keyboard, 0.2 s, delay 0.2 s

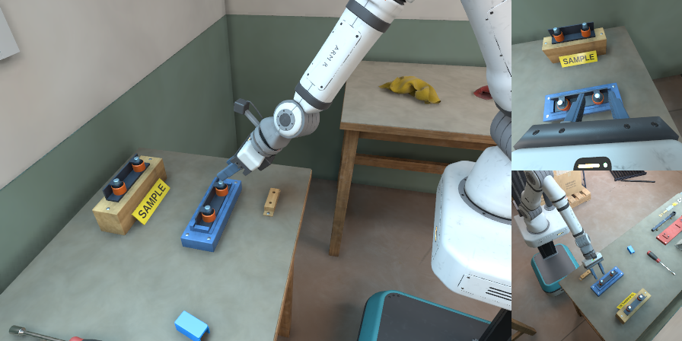R -82 481 642, -66 70 25, 36 0 93, 43. Camera 599, -2 61 80, 100 4 0

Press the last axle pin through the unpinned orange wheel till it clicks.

> d12 r19 s5 z28
